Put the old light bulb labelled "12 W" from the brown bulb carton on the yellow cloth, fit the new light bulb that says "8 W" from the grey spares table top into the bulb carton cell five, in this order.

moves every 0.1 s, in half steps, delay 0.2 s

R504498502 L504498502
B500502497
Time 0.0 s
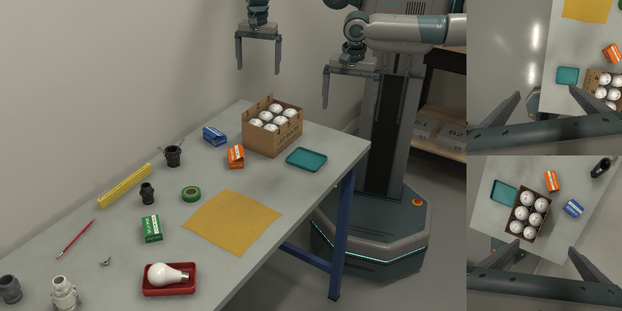C535 R517697653500600500407500537128e521569713 L582699580500600500407500537128e667633569

B501508491
B503516482
R506496499 B505524472
B506532463
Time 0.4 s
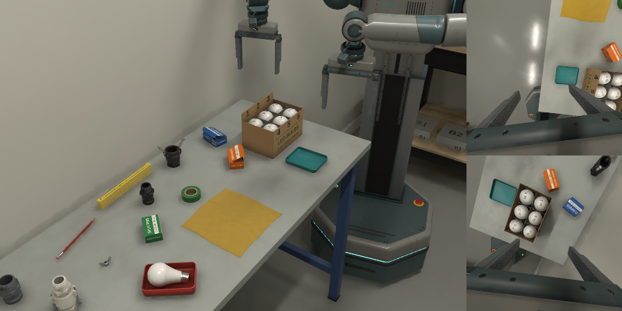C535 R518697654501600500408501538128e522569714 L582699580500600500408500538128e667633568

L504498498 B507539454
B509546446
B511551440
B512556434
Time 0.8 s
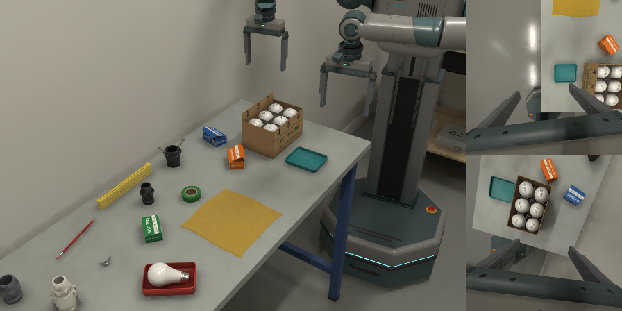C535 R525697663500600500413500549128e535569720 L580699582500600500413500549128e663633561

B514560428
B515564424
B515567421
B515568419
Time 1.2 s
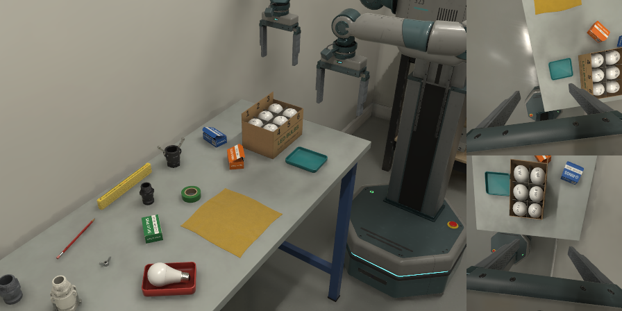C535 R540697676500600500425500566128e559569730 L576699585500600500425500566128e654633548

B516569418
B516569418
B516567420
B515565422
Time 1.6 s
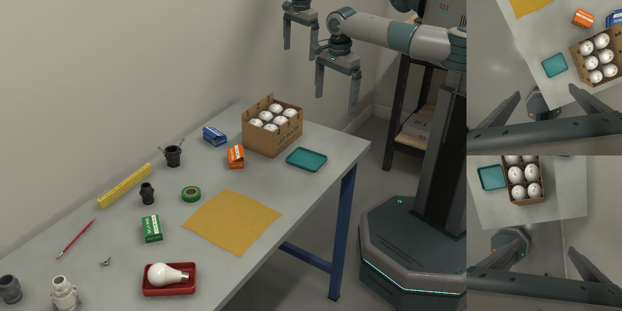C535 R560697687500600500443500582128e592569735 L574699590500600500443500582128e640633536

B514562426
B513559430
B512554436
B510548443
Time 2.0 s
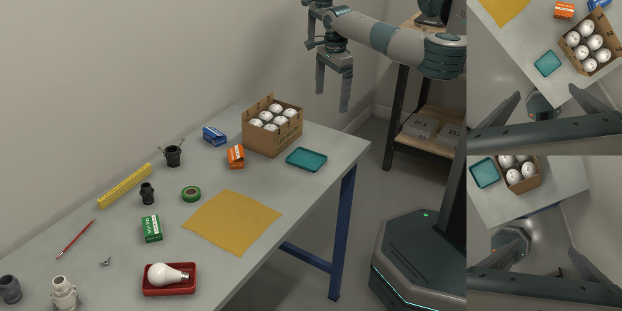C535 R581697693500600500463500593128e624569732 L572699595500600500463500593128e624633528

B509542451
B507535458
B505528466
B503520476
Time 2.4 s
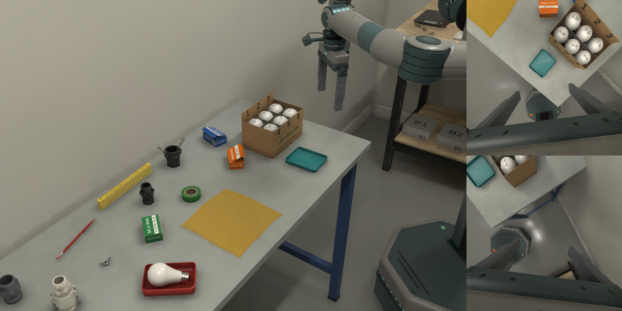C535 R596697694500600500479500598128e646569725 L572699599500600500479500598128e611633524

B502513486
B501506494
B503505495
R502498500 B507509491
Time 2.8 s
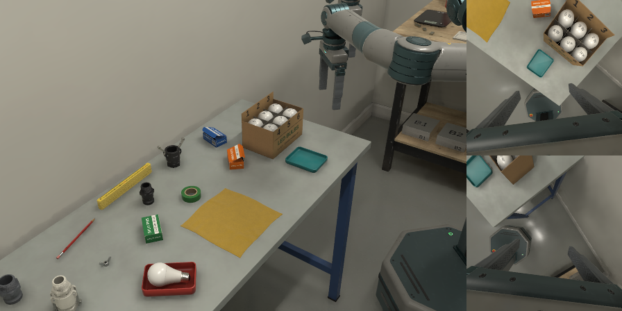C535 R603697693500600500486500599128e657569721 L572699600500600500486500599128e605633522

B513517484
B518524477
B522531471
B526536466
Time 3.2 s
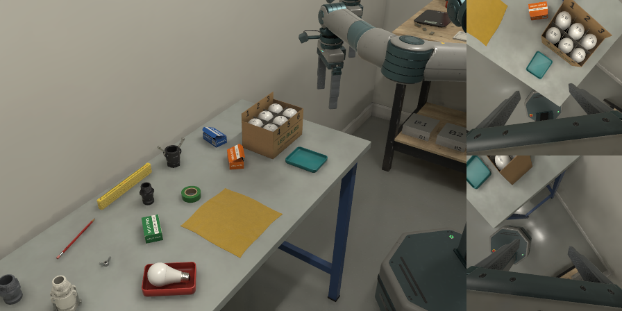C535 R603697693500600499489501599128e657569718 L569699601500600499489501599128e601633521

B530541461
B534545457
B537549453
B540552449
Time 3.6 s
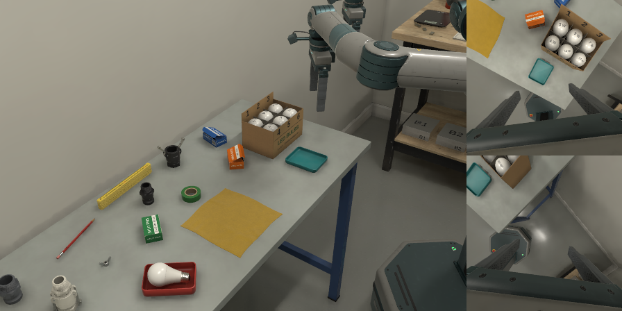C535 R604697686500600500500500600128e660569707 L560699599500600500500500600128e584633517

B541554447
B542556446
B543557445
B543556445
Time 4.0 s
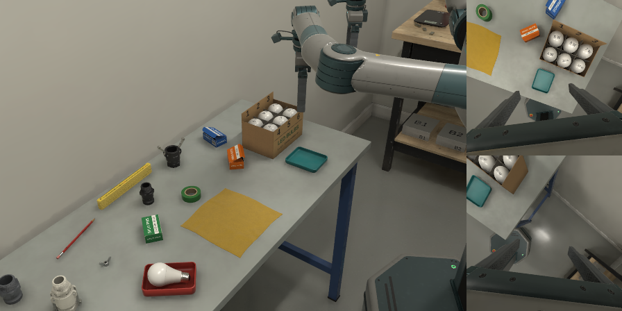C535 R604697677500600500517500599128e664569686 L546699599500600500517500599128e553633514

B542555446
B541554448
B539551451
B536547454
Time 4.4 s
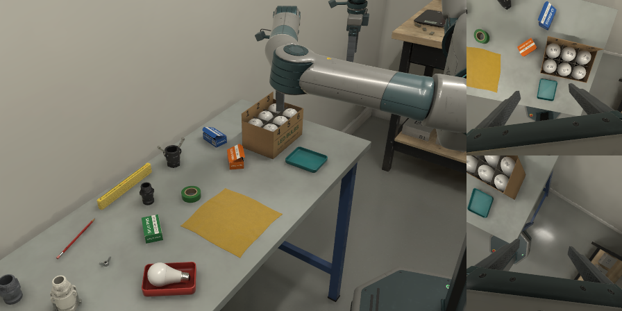C535 R603697670500600500531500595128e664569673 L534699601500600500531500595128e532633515

B533544458
B529539462
B525533467
B520528473
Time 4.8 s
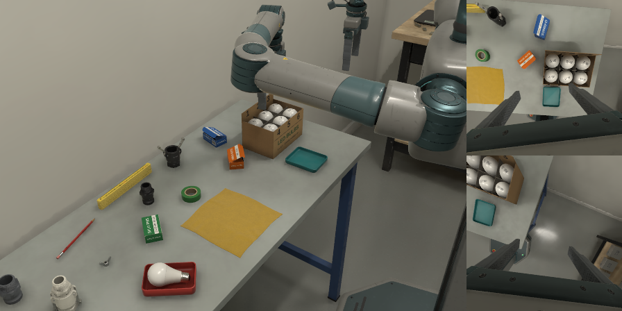C535 R601697663500600500544500590128e662569657 L523699604500600500544500590128e509633520

B515522480
B510515486
B506508493
hold
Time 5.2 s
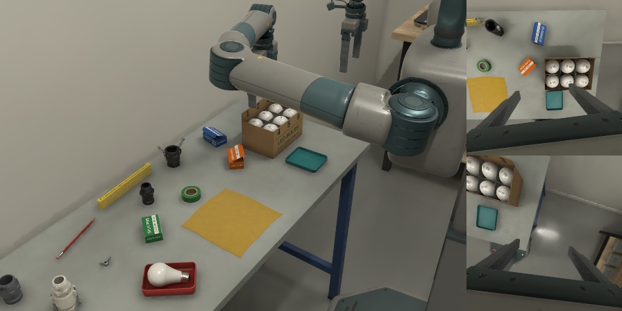C535 R600697660500600500550500586128e660569648 L518699606500600500550500586128e496633524

L502498498
hold
hold
hold
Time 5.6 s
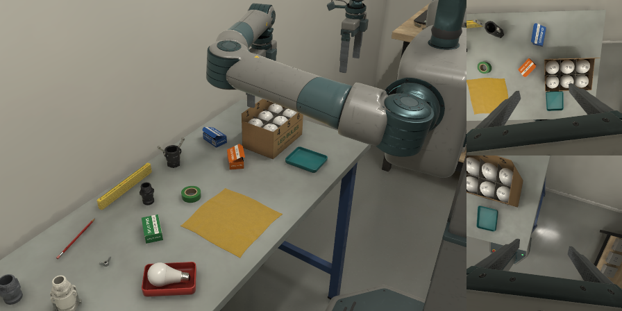C535 R600697660500600500551500586128e659569647 L518699607500600500551500586128e494633525

R475494488503502506490e497510510 L496496474500492500493
R448492481509502513471e498518518 L499492452500484500480
R412490470514504521500e488524525 L496486419500472500500
R385486461519506528481e471526529 L494482395500464500486
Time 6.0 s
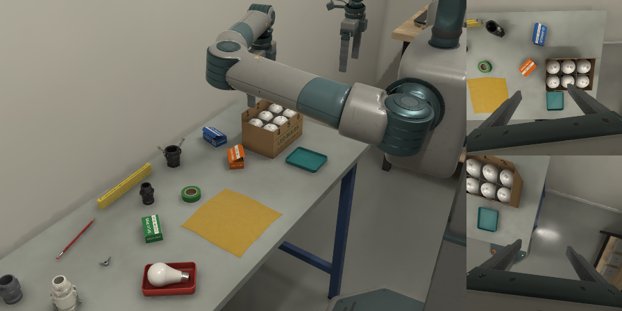C535 R597697659498600501551500586099e659569647 L517699604500600500548500588108e493632522

R366482453523506532500e455528532 L491480379500458500500
R354480450523506536481e444536537 L490480370500456498487
R352478450523506536500e434548544 L490478369500454498500
R352478450522506538481e425560553 L490478369500454498487
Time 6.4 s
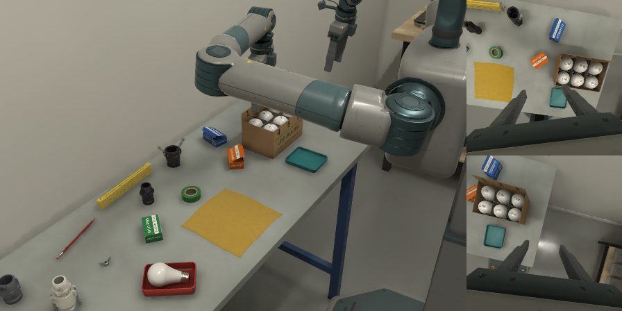C535 R578695653484598513554498584061e653573651 L516696587500600500529500596081e486630507

R352476452522506538500e412572556 L492478369498454500500
R352476452522508540481e399580553 L492480373498456500493
R350474452522508540500e383580543 L493482387498460500500
R354474452522508540490e371564522 L495486409498468498500
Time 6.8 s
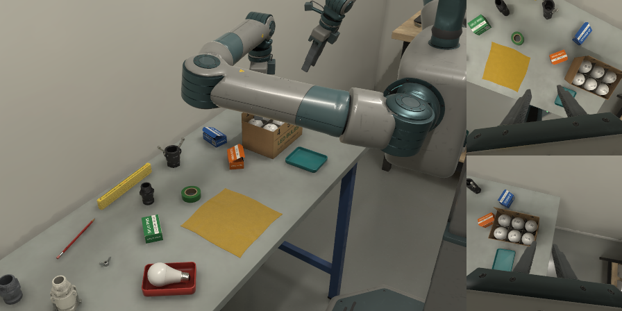C535 R558692647469592524557497582027e644579657 L514694570500600501508499600061e482628493

R373476458521506534500e379554509 L498490440498480498500
R399482464515504528500e401548505
R436488476510502519500e435538504
hold
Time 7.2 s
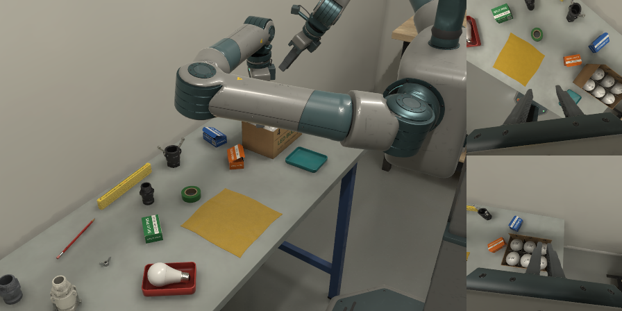C535 R536689640454581536560499580013e625589661 L513692557500600501491499600061e480626479

L502498498
hold
hold
hold
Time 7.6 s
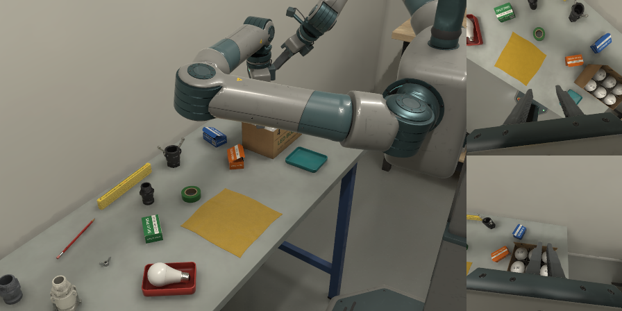C535 R530688638449577539561500579013e618593662 L513692556500600500491500600061e480626477

hold
hold
L502498498
R504496498
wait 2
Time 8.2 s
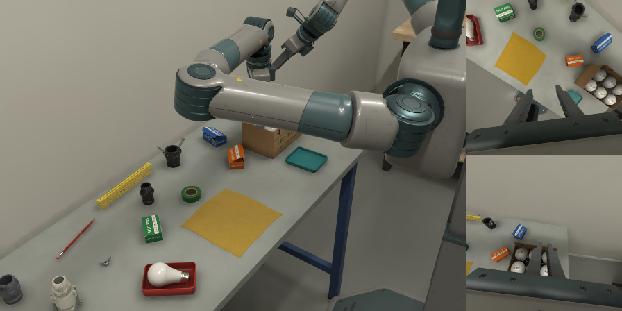C535 R530688638449577539561500579013e618593662 L513692556500600500491500600061e480626477

hold
hold
R502506498e496510502 L502506498e500508500
R502520498e496526502 L502520498e500524500
R502540496e494544501 L502540496e500542500
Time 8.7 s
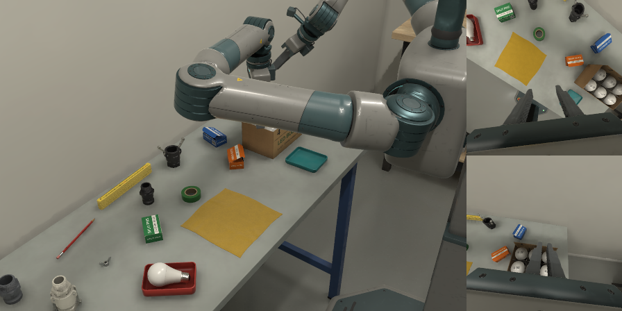C535 R530688638449577539561500579013e618593662 L513692556500600500491500600061e480626477

R502558498e492558501 L502558498e498558500
R500566498e490564501 L502564498e498564502
R500562498e492564501 L502562498e498564502
R500560498e494562501 L502560498e500562502
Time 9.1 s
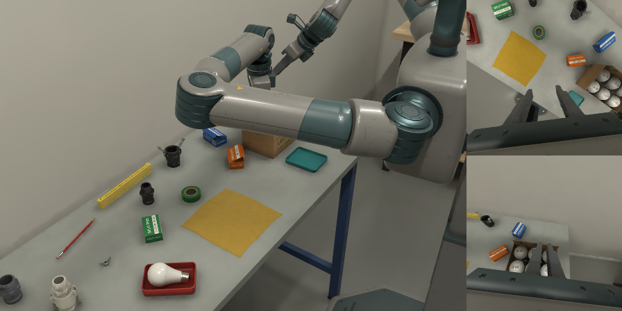C535 R530695638449577539561500579013e617598662 L513698556500600500491500600061e480631477

R502554498e498560500 L502556498e500560500
R502556498e498560500 L502556496e500562500
R502556498e498562500 L502556498e500562500
R502556498e498560500 L502556498e500562500
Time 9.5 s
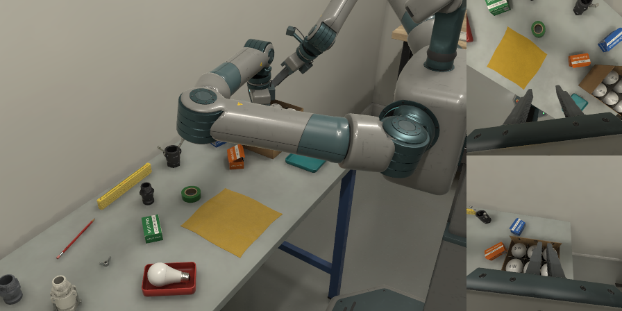C535 R530705638449577539561500579013e617610662 L513709556500600500491500600061e480642478

R502546498e502554498 L502548498e500556500
R502530498e502540498 L502530498e500540500
hold
hold
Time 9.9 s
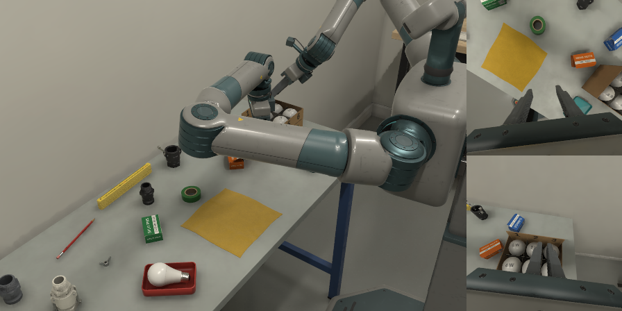C535 R530713638449577539561500579013e617617662 L513716556501600500491500600061e480649477

hold
hold
R500512498
R500526500500500500496 L500500498
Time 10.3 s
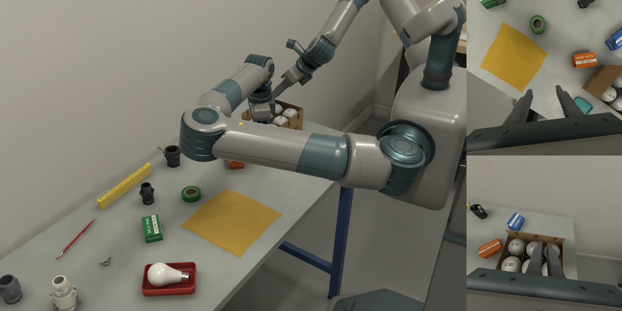C535 R530714638449577539561500579013e618619662 L513717555500600500491500600061e480652477

R502546500
R502558502
R502558500
R502552500
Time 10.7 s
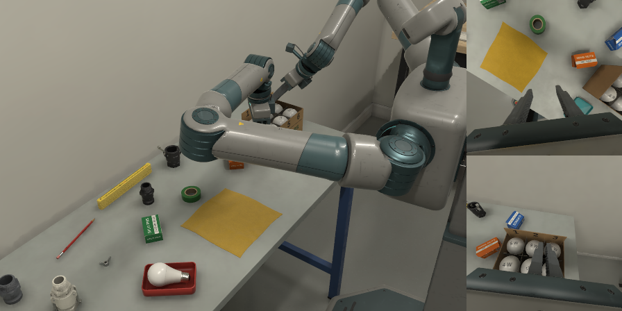C535 R530719638449577539561500579008e616621663 L513718555500600500491500600061e480652477

R502542498
R502532498
R502524498
R502518498
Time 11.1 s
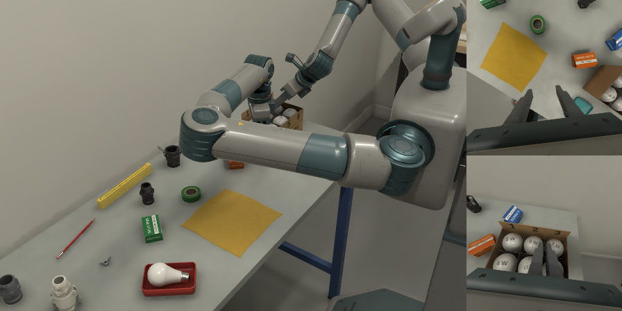C535 R530727639449577539561500579008e612627664 L513718556500600500491500600061e480652477

R500516498
R500514498
R500512498
R502508498
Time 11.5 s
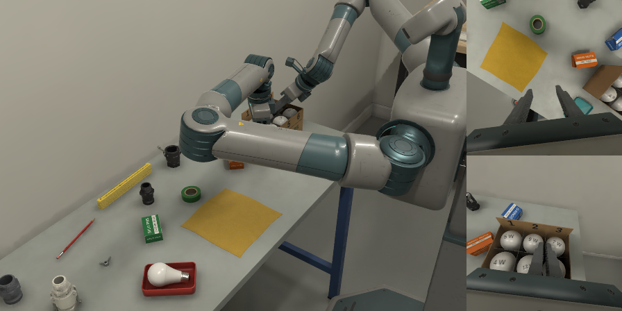C535 R530730639449577539561500579008e610630665 L513718555500600500491500600061e480652477

R502506498
hold
hold
R502506498500500498492
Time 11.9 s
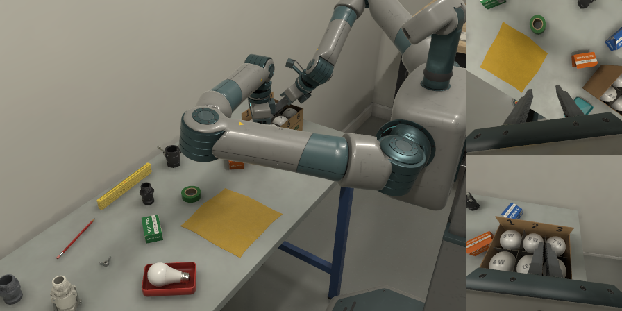C535 R530731638449576539561500579008e610631665 L513717555500600500491500600061e480652477

R502506498
hold
hold
hold
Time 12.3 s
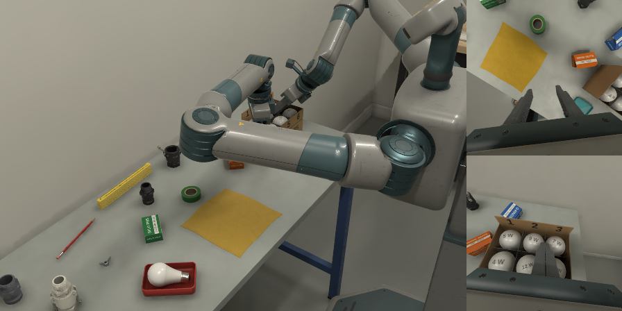C535 R530731639449576540561500579000e610631665 L513718555500600500491500600061e480652477

hold
R500498498
R500490498
R500470498
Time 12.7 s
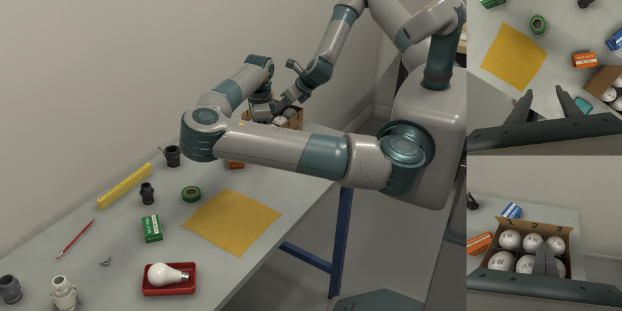C535 R530731639449576540561500579000e609631665 L513718555500600500491500600061e480652477

R500444498
R502418498
R502402496
R502392498e554436483
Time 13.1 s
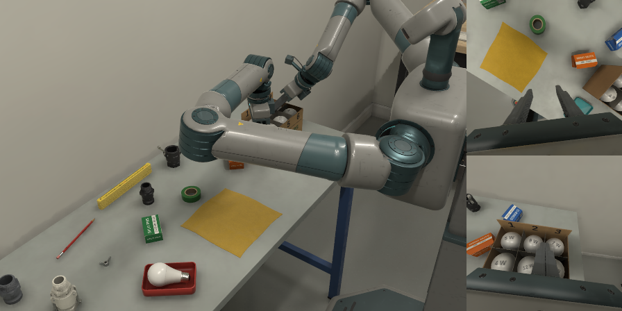C535 R530726639449577539561500579000e611628664 L513718556500600500491500600061e480652477

R502388498
R502386498e558450485
R508388503e560470498
R528402523e583492516
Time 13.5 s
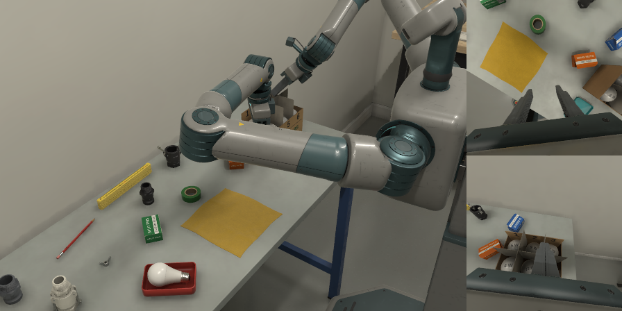C535 R530710639449577539561500579000e619618661 L513718555500600500491500600061e480652477

R552420549e608510526 L504498502
R575444573e635526535 L508496521
R592464591e652540532 L516494546
R601478598 L525490579
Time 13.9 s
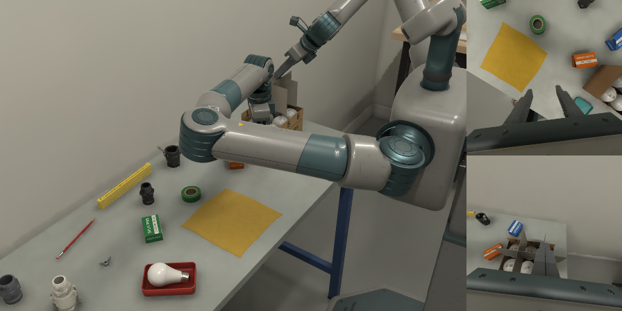C535 R534695643449577539561500579000e632615662 L513718556501600500491500600061e480652477

R605486602500500500500 L532486604
R605488602 L537484620
R605488602 L538484626
R605488602 L540484628e544486631
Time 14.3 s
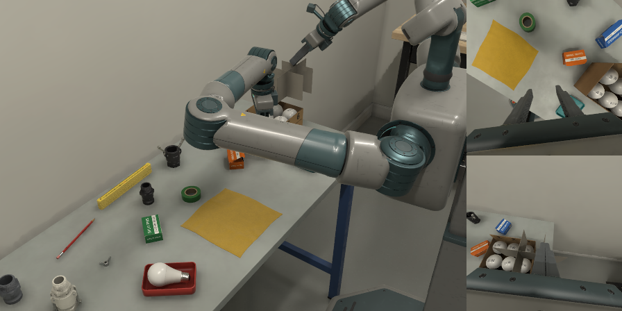C535 R550691659449577539561500580000e657623667 L517716568501600500491500600061e481651488

R605486602 L540484628
R605488600 L538482628
R603490598 L538484628
R588490585 L538484628
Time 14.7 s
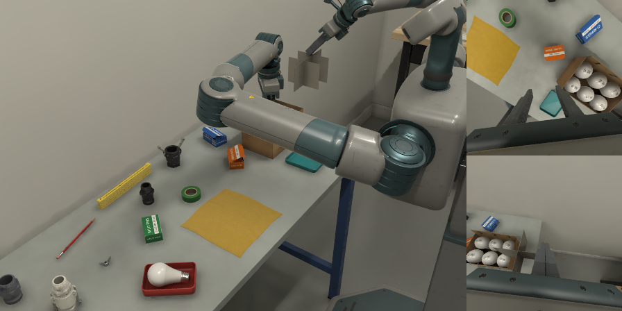C535 R568689677449577539560500580000e685648669 L523714591501600499490501600061e490648513

R572492567 L538484628
R546494541 L538488626
R524494520 L537496620504498502500
L531520595
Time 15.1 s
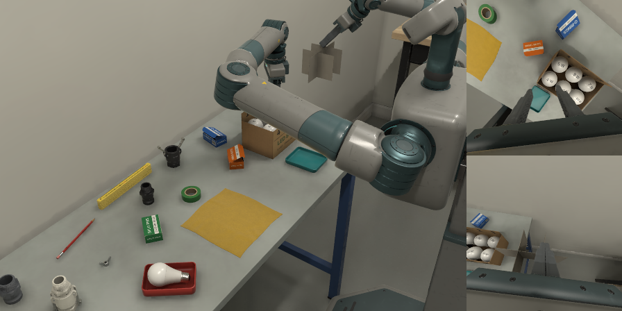C535 R580689688448577538560501580000e693665669 L529712609501600499490501600061e498648527

L520542564
R502496498 L511552533
L503548514
R500496496500500500500 L502532502
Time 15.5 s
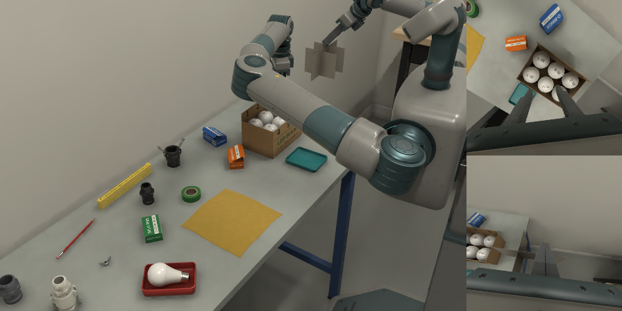C535 R582688690449577539561500580000e694669668 L533715624500600500490500599061e508650541

hold
hold
L500500498500500500500
hold
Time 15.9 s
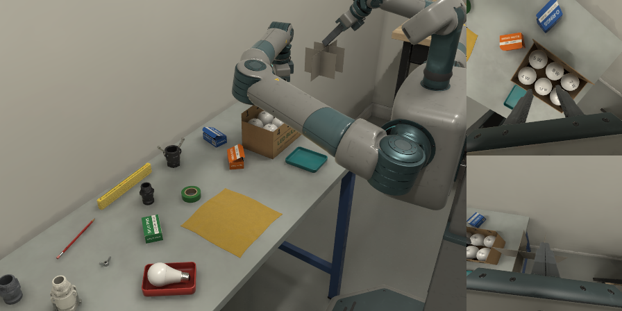C535 R582688690449577539561500580000e694669668 L533720625500600500490500599061e509654543

hold
hold
hold
hold
hold
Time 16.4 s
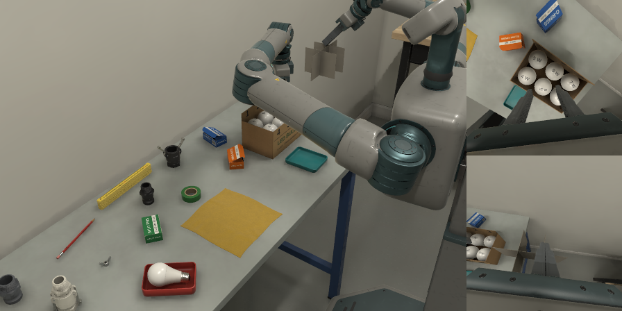C535 R582688690449577539561500580000e694669668 L533720625500600500490500599061e509654543

R500496496 L503496494
hold
hold
L500498496
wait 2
L500506498
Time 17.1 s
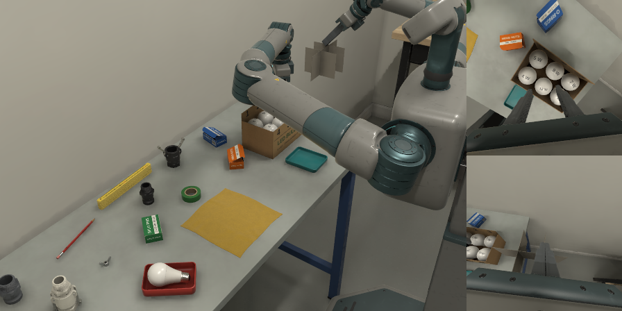C535 R582688690449577539561500580000e694668668 L534720625500600500490500599061e509654543

L500516496
L500530496
L502538496
L502538496
L502534496
